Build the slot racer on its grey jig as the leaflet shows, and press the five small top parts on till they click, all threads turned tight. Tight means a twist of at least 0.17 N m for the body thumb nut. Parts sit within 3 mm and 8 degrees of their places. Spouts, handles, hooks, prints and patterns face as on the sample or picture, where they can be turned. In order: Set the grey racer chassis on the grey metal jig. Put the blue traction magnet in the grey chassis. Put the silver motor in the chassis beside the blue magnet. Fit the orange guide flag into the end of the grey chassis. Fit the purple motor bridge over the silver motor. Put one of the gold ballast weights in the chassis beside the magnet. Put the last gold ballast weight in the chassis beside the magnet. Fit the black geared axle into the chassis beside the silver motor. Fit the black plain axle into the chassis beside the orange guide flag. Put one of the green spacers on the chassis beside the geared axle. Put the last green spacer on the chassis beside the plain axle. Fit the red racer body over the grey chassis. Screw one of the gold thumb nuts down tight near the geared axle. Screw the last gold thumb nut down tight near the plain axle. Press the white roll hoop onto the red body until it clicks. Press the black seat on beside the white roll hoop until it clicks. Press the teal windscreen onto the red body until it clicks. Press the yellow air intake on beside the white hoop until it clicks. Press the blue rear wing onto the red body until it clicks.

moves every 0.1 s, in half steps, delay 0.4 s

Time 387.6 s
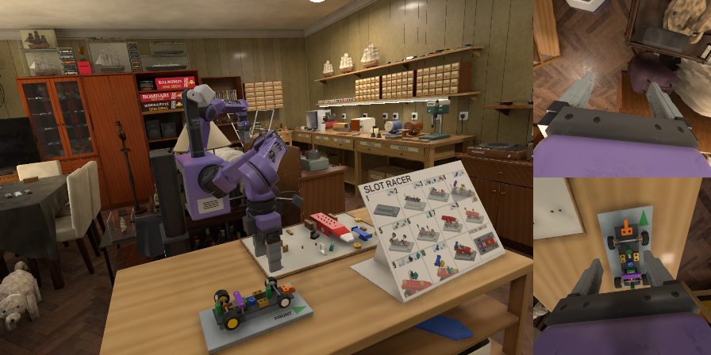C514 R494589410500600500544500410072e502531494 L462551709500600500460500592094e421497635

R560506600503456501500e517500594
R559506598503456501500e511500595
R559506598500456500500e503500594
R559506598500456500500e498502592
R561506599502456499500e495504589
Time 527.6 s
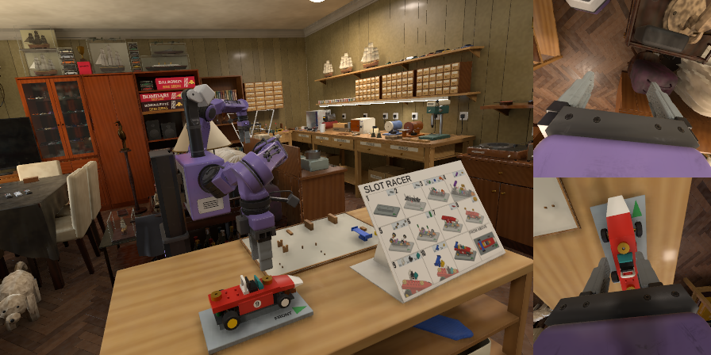C514 R491586406500600500538500407046e502535489 L462551709500600500460500592094e422497635

R581516598e521506599
R583516598502496499500e512506594
R588514595e507506588
R591514591501496502500e503506579
R594514588501496502500e499508572
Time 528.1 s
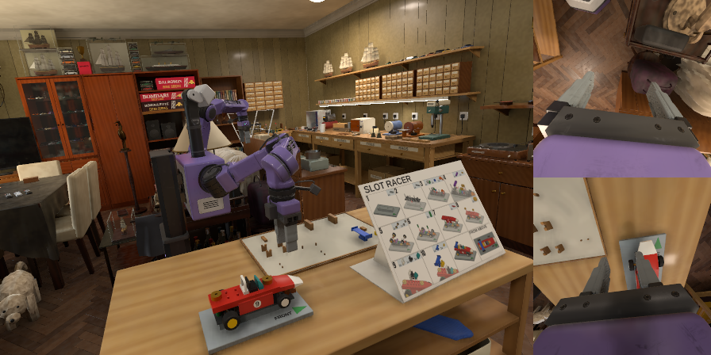C514 R508588427501600500540499408046e511535511 L462551709500600500460500592094e422497635

R597516584e497508562
R600514578502496499500e496508551
R603514575e497508539
R606514571502496499500e498510528
R607514570e499512521
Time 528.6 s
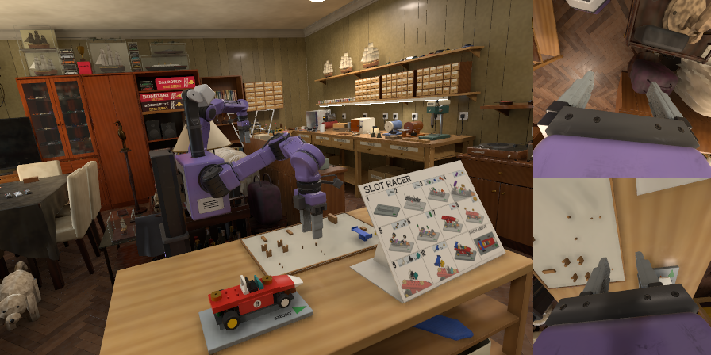C514 R528592448500600500543500410046e513537531 L462551709500600500460500592094e422497635

R608514567499496498500e503512510
R609514565499496498500e506514499
R610514562e509516487
R609514560502496499500e512518474
R603514557e513520467
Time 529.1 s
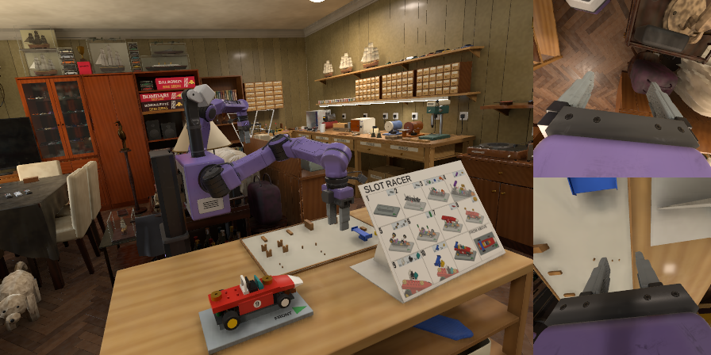C514 R552595465500600500545500411046e513540540 L462551709500600500460500592094e422497635

R593512550501496497500e515520462
R576512541e512522465
R557512530499498498500
R536518520
R523522511
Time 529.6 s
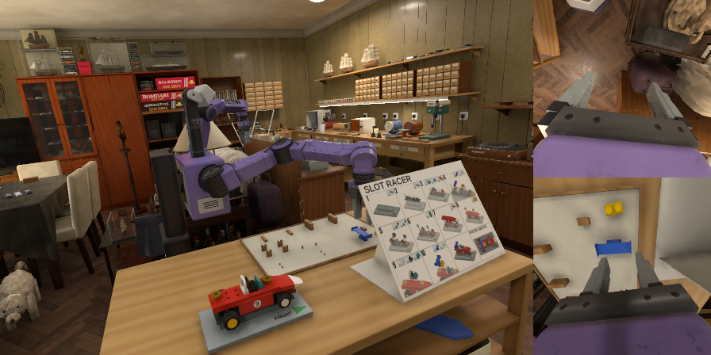C514 R576598479500600500547500412046e515543536 L462551709500600500460500592094e421497635

R511516504
hold
hold
R500500500
hold
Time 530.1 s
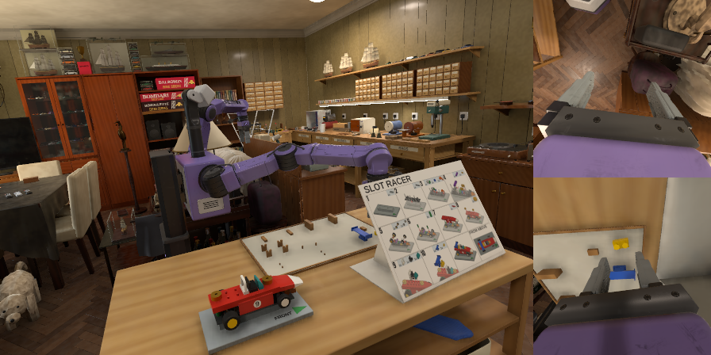C514 R589602486500600500549500413046e517548530 L462551709500600500460500592094e421497635

R500502500
R503512501
R504524503
R504538505
R504548503
R504552503
